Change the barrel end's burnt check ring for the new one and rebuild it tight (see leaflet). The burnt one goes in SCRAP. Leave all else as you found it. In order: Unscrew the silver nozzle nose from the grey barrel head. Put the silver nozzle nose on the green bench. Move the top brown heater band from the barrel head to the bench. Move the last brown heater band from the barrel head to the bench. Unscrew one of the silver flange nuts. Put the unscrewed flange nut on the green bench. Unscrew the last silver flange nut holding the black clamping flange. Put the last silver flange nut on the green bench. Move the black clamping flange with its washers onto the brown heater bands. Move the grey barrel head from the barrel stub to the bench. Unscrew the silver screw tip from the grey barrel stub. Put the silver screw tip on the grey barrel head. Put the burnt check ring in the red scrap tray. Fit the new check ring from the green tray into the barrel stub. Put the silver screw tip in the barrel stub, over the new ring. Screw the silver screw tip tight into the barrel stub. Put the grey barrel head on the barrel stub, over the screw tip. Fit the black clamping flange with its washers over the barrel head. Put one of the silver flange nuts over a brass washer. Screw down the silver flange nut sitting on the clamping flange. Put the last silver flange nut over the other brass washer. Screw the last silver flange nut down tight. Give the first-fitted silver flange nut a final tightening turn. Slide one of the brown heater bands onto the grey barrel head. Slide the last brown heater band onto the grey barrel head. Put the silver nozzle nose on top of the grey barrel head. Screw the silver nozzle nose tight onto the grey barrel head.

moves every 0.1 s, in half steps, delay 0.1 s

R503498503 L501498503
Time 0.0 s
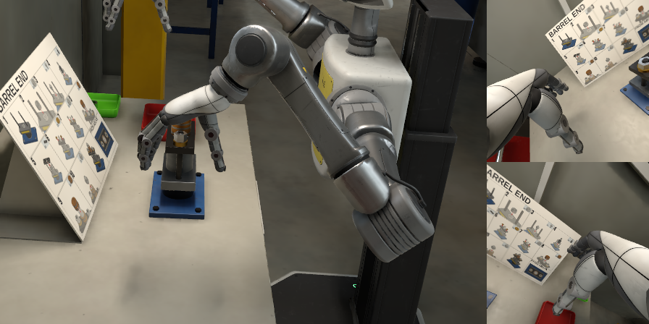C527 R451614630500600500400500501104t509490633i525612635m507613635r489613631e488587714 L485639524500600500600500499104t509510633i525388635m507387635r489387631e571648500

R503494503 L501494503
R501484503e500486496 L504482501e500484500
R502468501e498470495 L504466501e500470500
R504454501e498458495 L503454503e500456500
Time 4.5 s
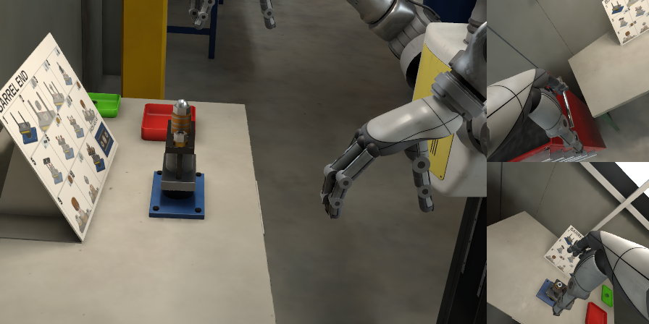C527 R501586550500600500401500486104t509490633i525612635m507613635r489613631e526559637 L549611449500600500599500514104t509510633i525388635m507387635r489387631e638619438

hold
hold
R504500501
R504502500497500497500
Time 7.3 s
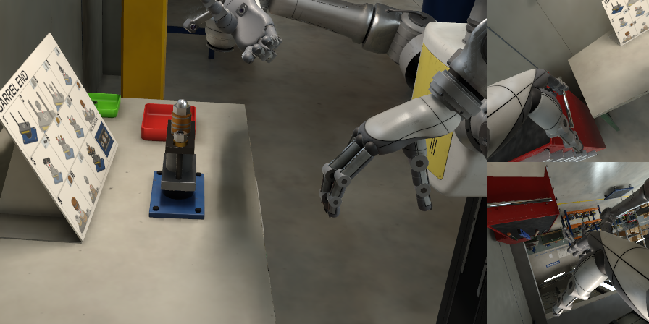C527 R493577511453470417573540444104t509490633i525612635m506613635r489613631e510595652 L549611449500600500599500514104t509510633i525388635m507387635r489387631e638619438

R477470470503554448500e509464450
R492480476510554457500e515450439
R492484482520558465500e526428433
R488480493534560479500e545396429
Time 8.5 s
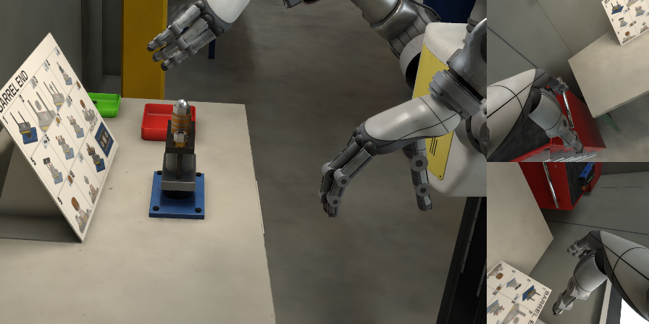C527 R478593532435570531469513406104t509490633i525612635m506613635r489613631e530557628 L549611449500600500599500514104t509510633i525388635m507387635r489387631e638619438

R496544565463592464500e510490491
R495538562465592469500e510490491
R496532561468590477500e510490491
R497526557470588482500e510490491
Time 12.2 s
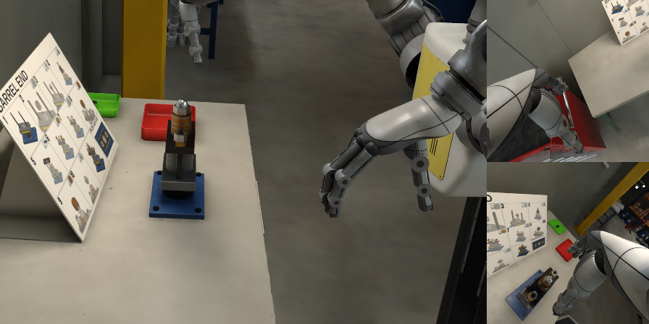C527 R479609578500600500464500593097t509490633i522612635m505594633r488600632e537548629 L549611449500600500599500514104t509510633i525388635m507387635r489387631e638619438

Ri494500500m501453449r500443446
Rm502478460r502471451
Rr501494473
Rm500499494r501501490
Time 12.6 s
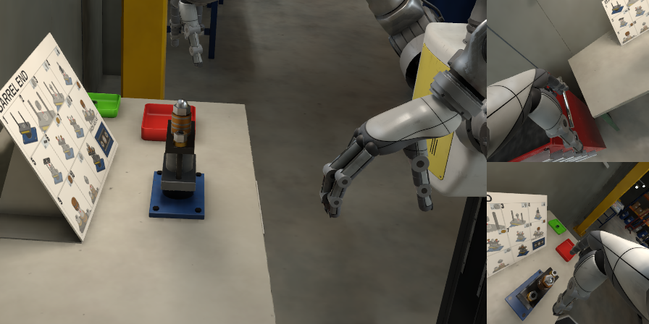C527 R479609578500600500464500593073t509490633i516612634m506548582r489543577e537548629 L549611449500600500599500514104t509510633i525388635m507387635r489387631e638619438

Rr500501495
Rr500501497
hold
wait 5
R502510507500506500500t501504501i500493502e506498485
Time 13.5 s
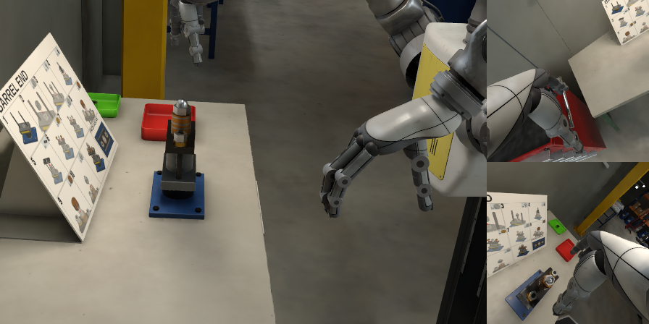C527 R479609578500600500464500593073t509490633i516612634m506547580r489544572e537548629 L549611449500600500599500514104t509510633i525388635m507387635r489387631e638619438

R501524513500516500500t501508501i500490502e512496475
R504546519500526500500t502510501i500487501e512500464
R502564522500534500500t502511500i500489500e500512466
R501568520499534502500t502509499i500491499e487524473
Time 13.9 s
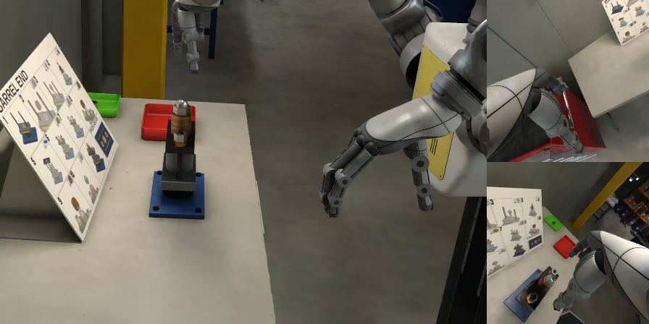C527 R479617581500600500477500597058t510499634i516600636m506547580r489544572e539547623 L550611449500600500599500514104t509510633i525388635m507387635r489387631e638619438

R502558518500528500500t502509500i500491500
R504534512500518500500t502509500i500490500
R502510505t502510500i500490500
Rt502510500i500490500
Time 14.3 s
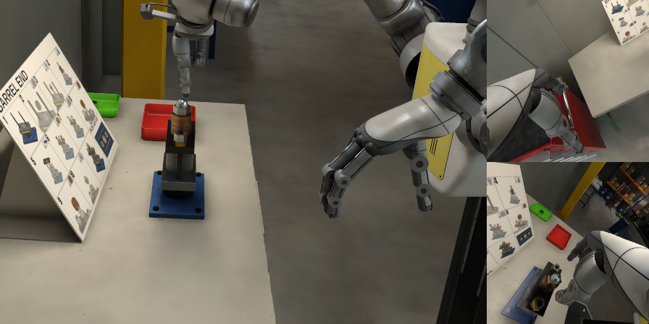C527 R479627583500600500495500600040t512511634i516588636m506547580r489544572e537551622 L549611449500600500599500514104t509510633i525388635m507387635r489387631e638619438

Rt502510500i500495500
Rt500498500i500499500
Rt501513498i502483497m500500499r500500498
Rt500498500i500498500m500500501r500500499
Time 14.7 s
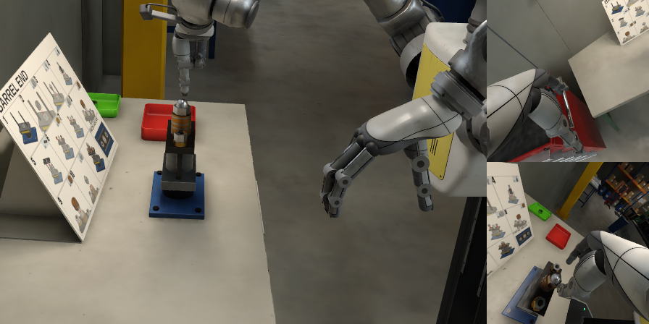C527 R479627583500600500495500600030t513518634i516581636m506547580r489544572e537551622 L549611449500600500599500514104t509510633i525388635m507387635r489387631e638619438

Rt500502500m500500501
R503500503t500498501r500500501
R503512503
R501528503500498500500
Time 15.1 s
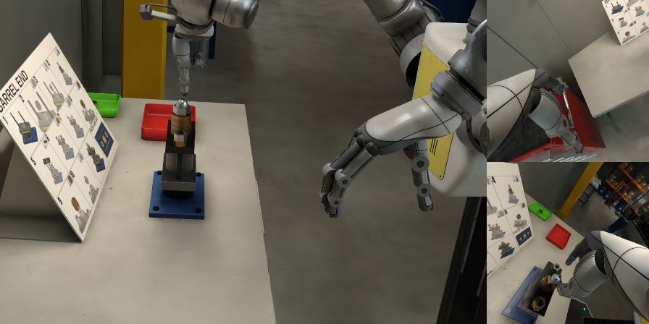C527 R479627583500600500495500600025t514521634i517579636m506547581r489544571e536551622 L549611449500600500599500514104t509510633i525388635m507387635r489387631e638619438

R501544503
R501550503
R501534503
R502516501t501503500i500498500
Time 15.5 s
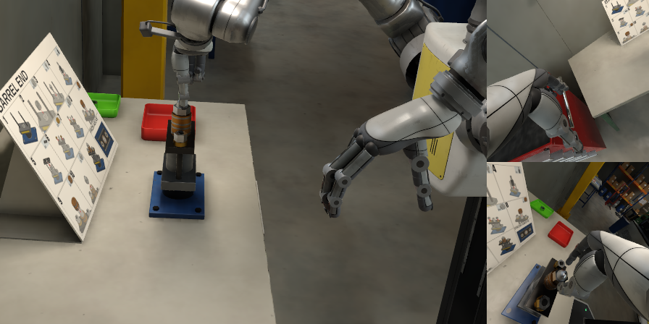C527 R479637583500600500494500600025t514522634i517579636m506547581r489544571e534555621 L549611449500600500599500514104t509510633i525388635m507387635r489387631e638619438

R504506501t501506500i500495500
R504504501i500494500
Rt501505500i500494500
R501500503t500501500i499494500
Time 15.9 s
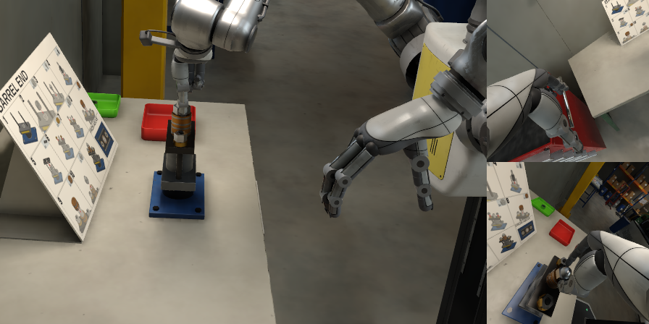C527 R479638583500600500494500600018t515527634i517575636m506547581r489544571e533555621 L549611449500600500599500514104t509510633i525388635m507387635r489387631e638619438

Rt500499500i500494500
Ri500494500
Rt501508499i501492498m500500499
Rt502522494i503479492m500500497r500500497
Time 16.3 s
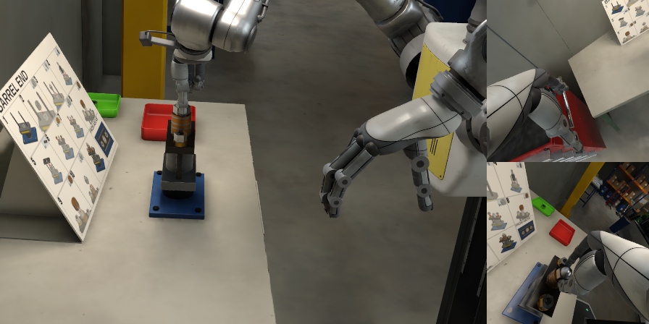C527 R479638583500600500494500600016t515526634i517570636m506547581r489544571e533555621 L549611449500600500599500514104t509510633i525388635m507387635r489387631e638619438

Rt504535487i506468485m500500496
Rt504538485i507465483r500500497
Rt504538485i507464483m500500497r500500497
Rt504537485m500500497r500500497
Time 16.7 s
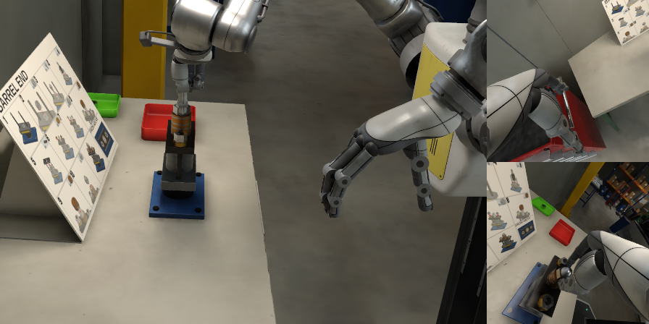C527 R479639583500600500494500600012t515529634i516568635m507547577r489544568e533555621 L549611449500600500599500514104t509510633i525388635m507387635r489387631e638619438

Rt504537485m500500497r500500497
Rt504537485m500500497r500501497
Rt504537485i507464482m500500497r500501497
Rt504537485m500500497r500501497
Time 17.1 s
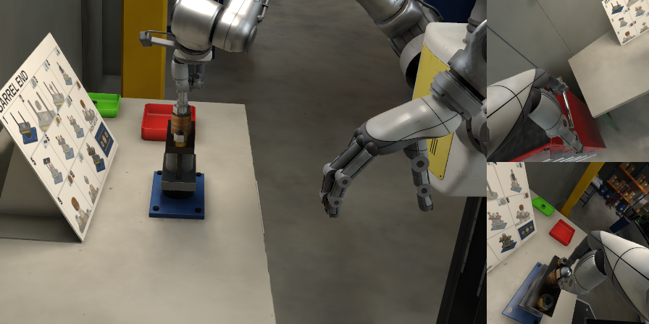C527 R479638583500600500494500600012t515529634i517569635m507547573r489544564e533555621 L549611449500600500599500514104t509510633i525388635m507387635r489387631e638619438

R503498503500496500500t504537485m500500497r500501497
R503498503500476500500t504537485m500500497
R501498503500454500500t504537485m500501497r500501498e510480519
R503498503500442500500t504537485i507464483r500501499
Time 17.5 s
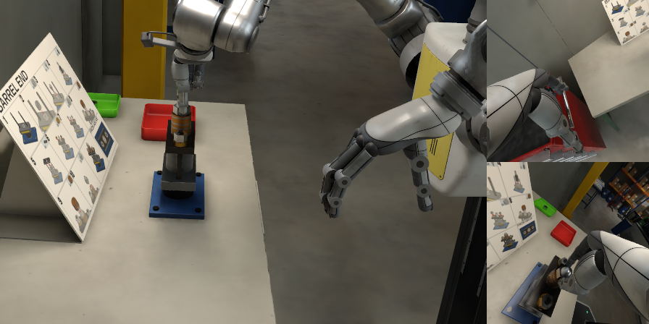C527 R479639583500600500482500598012t515529634i516569635m507547569r489546561e534553623 L549611449500600500599500514104t509510633i525388635m507387635r489387631e638619438

R503498503500438500500t503537485i507464482
R503498503500438500500t503537485i507464483
R503498503500442500500t502528490i505472488
R503498503498462499500t500510498i501490498
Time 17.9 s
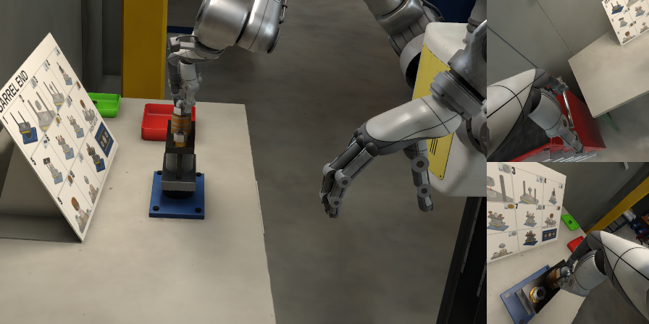C527 R479638583500600501443499582013t515529634i517569635m507548568r489547560e536548632 L549611449500600500599500514104t509510633i525388635m507387635r489387631e638619438

R503498503497482501500t500499500i498500500
Ri497501500
Ri499501499
R501498503500500500500t500500499
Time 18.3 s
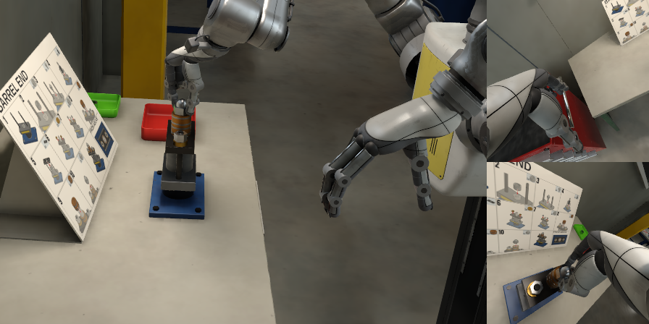C527 R479638583500600500433500574016t515527634i517571636m507548568r489547560e536548635 L549611449500600500599500514104t509510633i525388635m507387635r489387631e638619438

R501498503t500497499i499502499
Rt499494500i499506500m500499504r500499503
Rt499493500i499509500m500499507r500499506
Rt499497500i500506500m500498508r500499506
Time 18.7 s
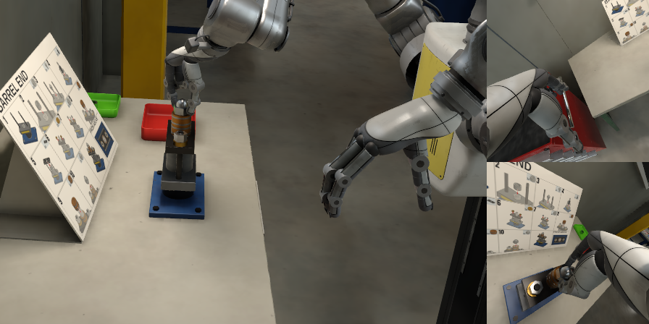C527 R479638583500600500432500574021t514524634i516575635m507547570r489546562e536548635 L549611449500600500599500514104t509510633i525388635m507387635r489387631e638619438

R504498506m500500507r500499506
R517498517500496500500t500501500m500500505r500499505
R529498524500492500500r500498504e512484520
R532498510m500500502e513486505
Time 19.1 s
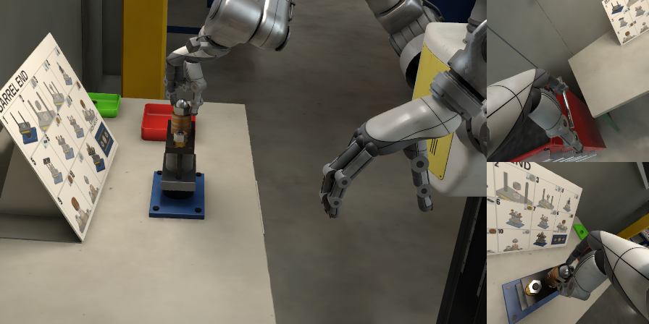C527 R481638585500600500431500572025t514522634i516580635m507547579r489544569e537546638 L549611449500600500599500514104t509510633i525388635m507387635r489387631e638619438

R525498486r500499501
R488498459r500500501
R451498449
R438500482i501497500
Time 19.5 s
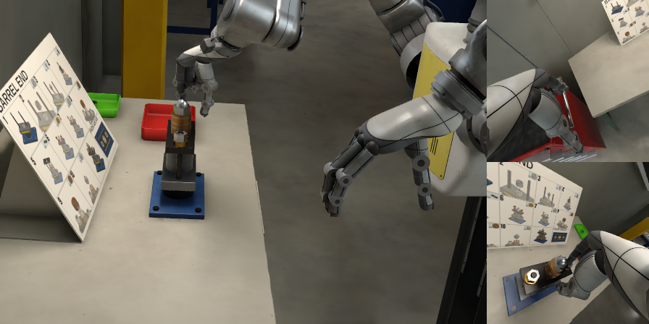C527 R482638581500600501430499572028t514522634i515585635m507547580r489543571e536548632 L550610449500600500599500514104t509510633i525388635m507387635r489387631e638619438

R451500526i501493500
R499496562i500498500
R547496566e520468548
R566496528t501506500e524472516
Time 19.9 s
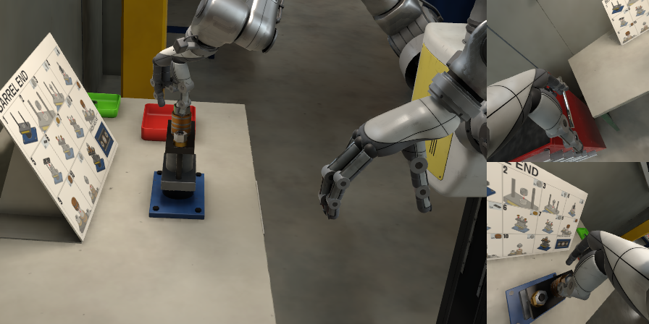C527 R476638585500600500430500571031t513515634i516579635m507547580r489543571e536547639 L549611449500600500599500514104t509510633i525388635m507387635r489387631e638619438

R551498479t501508500e516490476
R503500443t500502500e495516447
R457500438e479534443
R439500481e475530475
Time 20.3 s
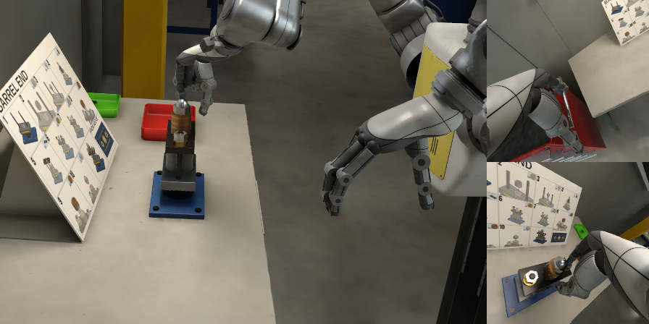C527 R482638581499600501430499572026t514523634i515585636m507547580r489543571e536548632 L550610449500600500599500514104t509510633i525388635m507387635r489387631e638619438

R452500529i502493500e483516515
R501496565i500498500e501488548
R547494566e518472552
R565496527e521474519
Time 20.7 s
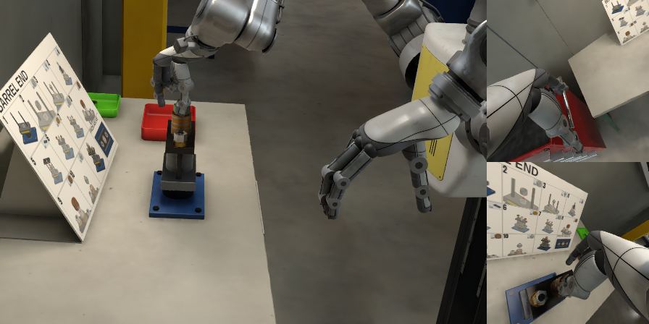C527 R476638585500600500430500571031t513515634i516579636m507547580r489543571e536546639 L549611449500600500599500514104t509510633i525388635m507387635r489387631e638619438

R551498479t501508500
R503500443t500502500
R459500441
R441500481i501498500
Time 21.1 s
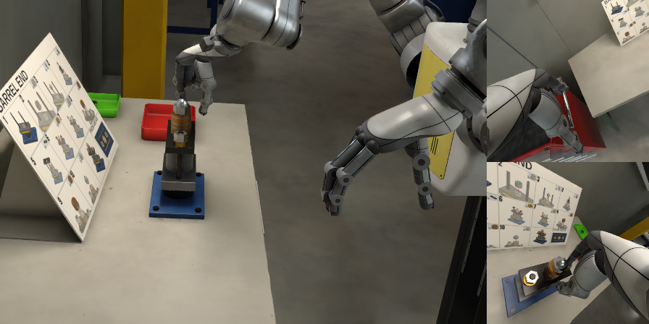C527 R482638581499600501430499572026t514523634i515584636m507547580r489543571e536548632 L550611449500600500599500514104t509510633i525388635m507387635r489387631e638619438

R452500529i502494499
R499496562
R547496566e520468548
R566496530i500501501e526470516
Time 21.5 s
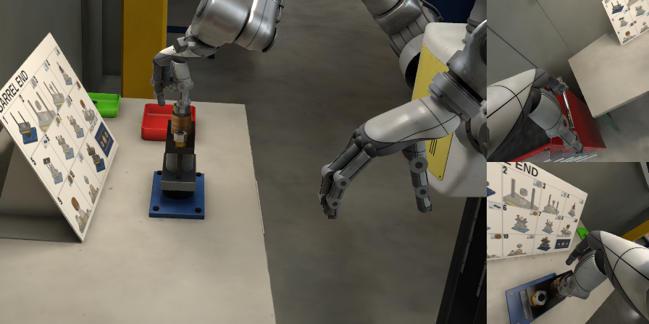C527 R476638585500600500430500571031t513515635i517578635m507547580r489543571e536547639 L549611449500600500599500514104t509510633i525388635m507387635r489387631e638619438

R551496479t501507500
R503500443t500502500i499500500
R457500438
R441500481
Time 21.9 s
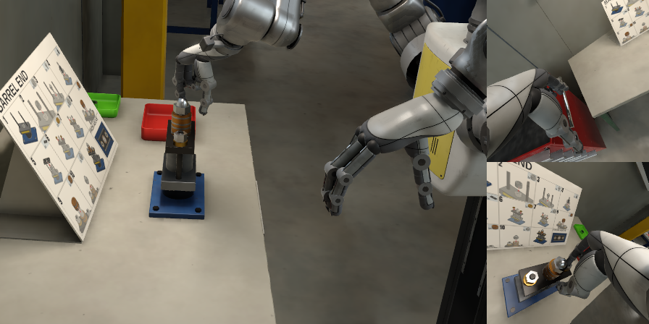C527 R481638581499600501430499572026t514523634i515584636m507547580r489543571e536548632 L550611449500600500599500514104t509510633i525388635m507387635r489387631e638619438

R454500529i502494500
R501496565i501498500
R546496565t500499500e520468548
R565496527t501506499e525472514
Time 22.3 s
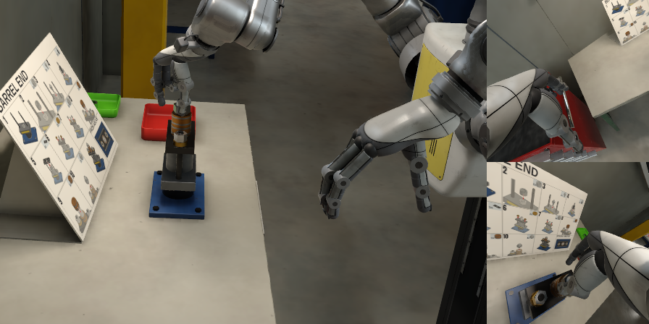C527 R476638585500600500430500571031t513515635i517579635m507547580r489543571e536547639 L549611449500600500599500514104t509510633i525388635m507387635r489387631e638619438

R551496479t501508499i499501500e516488476
R503500443t500502500
R457500438
R441500481i501498500
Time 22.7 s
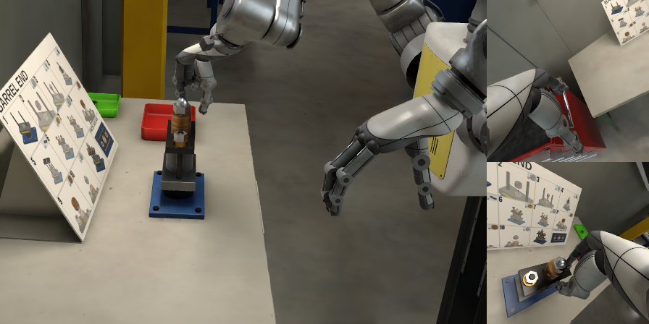C527 R481637581499600501430499572026t514523634i515585636m507547580r489543571e536548632 L550611449500600500599500514104t509510633i525388635m507387635r489387631e638619438

R454500529i502493500
R501496565i501498500
R546496565i500499500e520470548
R565496527
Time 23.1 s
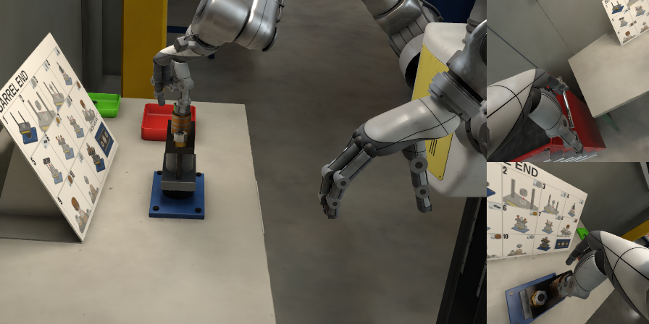C527 R476638585500600500430500571032t513515635i517579636m507547580r489543571e536546639 L549611449500600500599500514104t509510633i525388635m507387635r489387631e638619438

R552496477t501508499
R505500444t501502500
R459502441
R441500481t500499500
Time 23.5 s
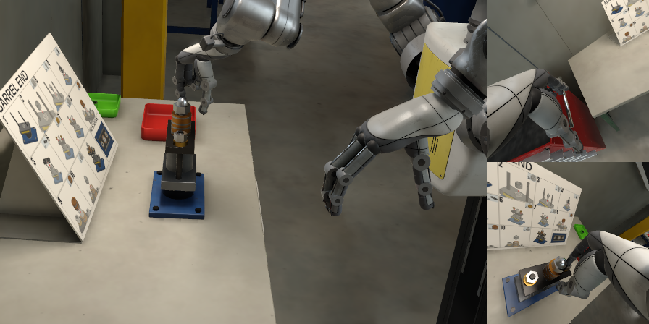C527 R482637581499600501430499572026t514523634i515584636m507547580r489543571e536548632 L550611449500600500599500514104t509510633i525388635m507387635r489387631e638619438

R452498529
R499496562e502486544
R546496565e521468547
R566496528t501506500
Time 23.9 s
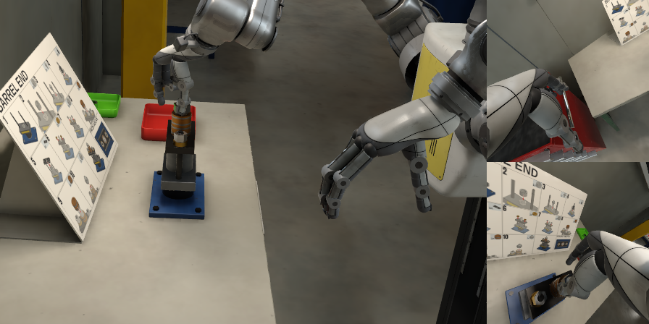C527 R476638585500600500430500571032t513515634i516579636m507547580r489543571e536546639 L549611449500600500599500514104t509510633i525388635m507387635r489387631e638619438

R553498480t501508500
R505500444t501502500
R457500438
R439500481
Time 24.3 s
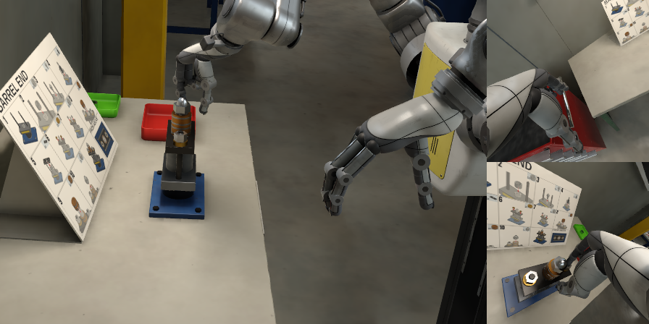C527 R482637581499600501430499572026t514523634i515584636m507547580r489543571e536548632 L550611449500600500599500514104t509510633i525388635m507387635r489387631e638619438

R452500529
R501496563e504486545
R547494566e522468547
R566496528
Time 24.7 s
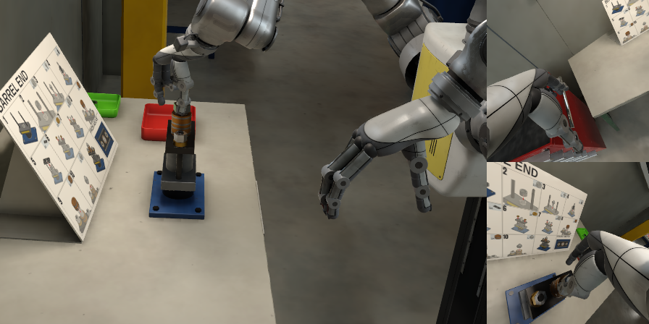C527 R476638585500600500430500571031t513515635i516579636m507547580r489543571e537546639 L549611449500600500599500514104t509510633i525388635m507387635r489387631e638619438

R556498483t501508499
R532502472t500502500
hold
Rt500499500
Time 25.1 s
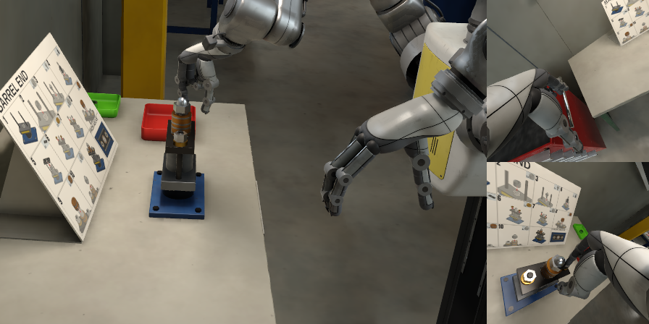C527 R485638584499600500430499571024t514523634i516579636m507547580r489543571e539544637 L549611449500600500599500514104t509510633i525388635m507387635r489387631e638619438

hold
hold
hold
R503498499
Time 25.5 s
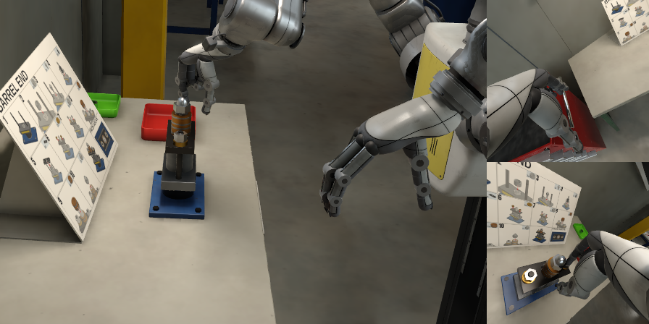C527 R486637584500600500430500571024t514522634i516579636m507547580r489543571e539544637 L549610449500600500599500514104t509510633i525388635m507387635r489387631e638619438

hold
hold
R501498503
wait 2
R473498475
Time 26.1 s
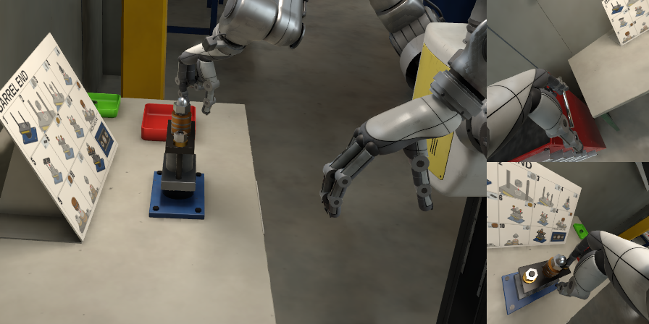C527 R485637584500600500430500571024t514522634i516579636m507547580r489543571e539544637 L549611449500600500599500514104t509510633i525388635m507387635r489387631e638619438

R445498453
R437500480
R452500524i501494499e485514511
R500496560e505486543
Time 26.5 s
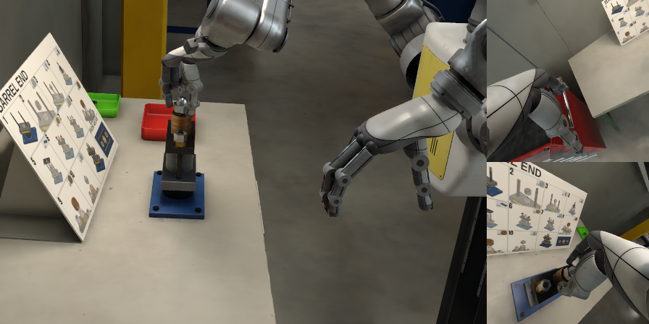C527 R475638579501600501430500572025t514522634i516580636m507547580r489543571e534550633 L549611448500600500599500514104t509510633i525388635m507387635r489387631e638619438

R542494563e517470550
R541496527i500501500e511484515
R512498479t500502500i500500501
R496506466i500497501
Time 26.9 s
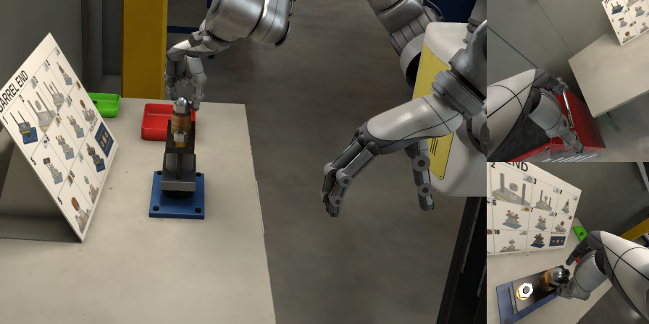C527 R480637587499600500430500571026t514521634i516579635m507547580r489543571e537546637 L550610450500600500599500514104t509510633i525388635m507387635r489387631e638619438

R498508484i500496500
Rt500498500i500494500
Ri500494500
Ri500495500
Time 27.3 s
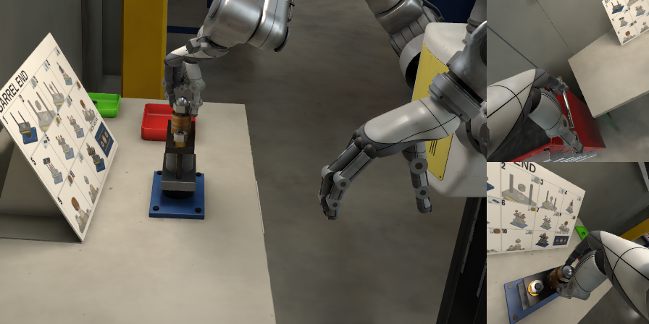C527 R479638583500600500430500571026t513518634i517575636m507547580r489543571e536547636 L549611449500600500599500514104t509510633i525388635m507387635r489387631e638619438

Ri500494500
hold
Rt501507499i501493498r500500499
Rt501515498i502486496m500500497r500500497
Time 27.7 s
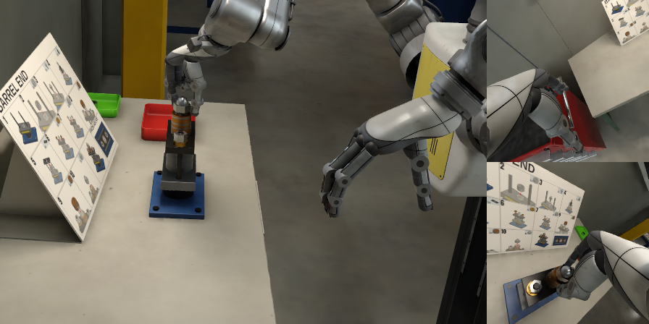C527 R479638583500600500430500571025t513518634i516571636m507547580r489543571e536547635 L549611449500600500599500514104t509510633i525388635m507387635r489387631e638619438

R504498501500494500500t502522496i503480493
R503498499500462500500t501518496i503479493m500500496r500500497
R503496499500426500500t501517496i504477492m500500497r500500497
R504496501498408499500t501517496m500500497r500500497e496500593
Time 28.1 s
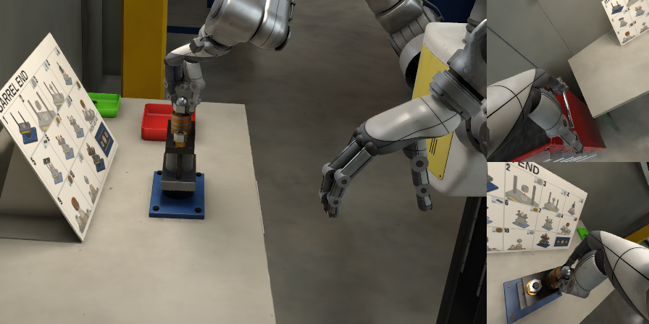C527 R479638583500600501418499558013t515528633i516569635m507547576r489543568e536547643 L549611449500600500599500514104t509510633i525388635m507387635r489387631e638619438

R504496501498404499500t501516496m500500497r500500497
R504496500498404499500t501517496i502477492m500500497r500501497
R504496500498404499500t501516496m500500497r500501497e489528599
R506496500496404499500t501516496m500500497r500501497
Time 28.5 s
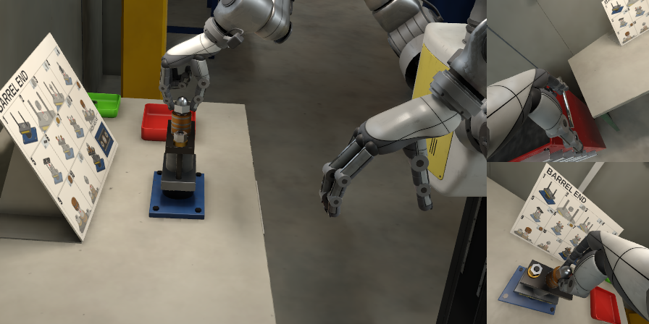C527 R478638583500600502400500492013t515528633i518568636m507547573r489544564e534550663 L549611449500600500599500514104t509510633i525388635m507387635r489387631e638619438

R506496500496406499500t501516495m500500497r500501497e494528575
R507496503498410499500t501516496m500501497
R505496504498414499500t501516495r500501499
R504496501496418499500t501515496r500502499e479546537
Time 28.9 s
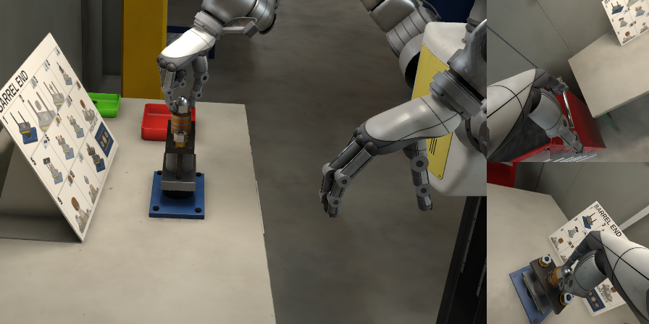C527 R479638583500600502426501432013t515529633i516569636m507548569r489545561e534554675 L549611449500600500599500514104t509510633i525388635m507387635r489387631e638619438

R504498501498422499500t500515496m500501499e456588547
R504496506498432499500t501516496
R504494506498460499500t501517495
Rt500516496
